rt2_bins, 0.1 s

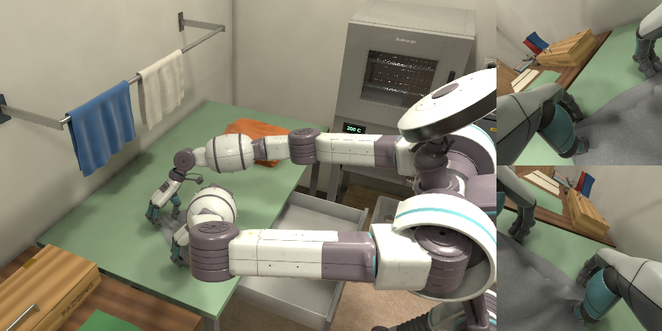R 958 -26 831, 0 -1 -100, 48 88 -1, 44, tips 22 26 153, 30 90 154, 6 90 154. L 781 94 828, -2 -2 -100, -51 -86 3, 45, tips 21 -25 153, 30 -90 155, 6 -91 155. Base. Camera 171 953 1938, 34 -75 -57, -91 -42 1

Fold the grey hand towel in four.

0 128 128 126 128 128 128 160 128 128 128 128 128 128 128 128 128 128 128 127 128 128 128 159 128 128 128 128 128 128 128 128 128 128 128 128
